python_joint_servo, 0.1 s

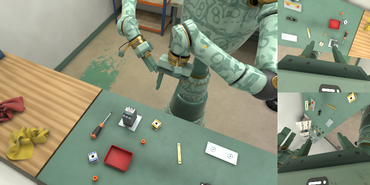R joints 72 10 -88 74 -84 64 34, 411 124 428, -26 69 -67, -13 -72 -68, 86. L joints 47 46 -41 117 108 -142 -37, 439 279 474, 26 11 -96, 63 -77 8, 60. Torso joints 672. Base. Camera 699 627 1006, -24 -57 -79, -91 42 -2
right.servo_j([1.249, 0.173, -1.528, 1.297, -1.472, 1.115, 0.592])
right.gripper.move(0.086)
left.servo_j([0.826, 0.807, -0.721, 2.037, 1.885, -2.477, -0.651])
left.gripper.move(0.060)
torso.move(0.672)
base.move(0.000, 0.000, 0.000)

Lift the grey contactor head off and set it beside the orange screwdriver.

right.servo_j([1.381, 0.131, -1.620, 1.271, -1.605, 1.122, 0.491])
left.servo_j([0.874, 0.842, -0.758, 2.073, 1.857, -2.491, -0.794])
torso.move(0.673)
